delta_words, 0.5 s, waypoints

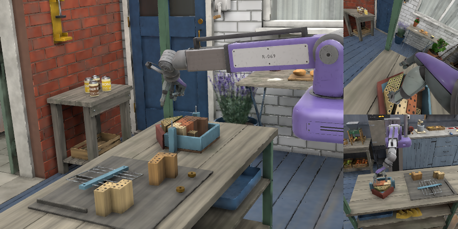R -38 502 1947, -26 95 16, 46 -2 89, 79, tips 15 0 122, 24 94 122, 7 94 123, -9 31 78, -18 32 70. Base. Camera 674, -1 28 96, 100 5 0

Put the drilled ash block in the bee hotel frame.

R left 124 down 10 near 163 tipnear 2 ccw 1 tipleft 10 open 1t500500500i500500500m500500500r500500499l501501501 B500500500
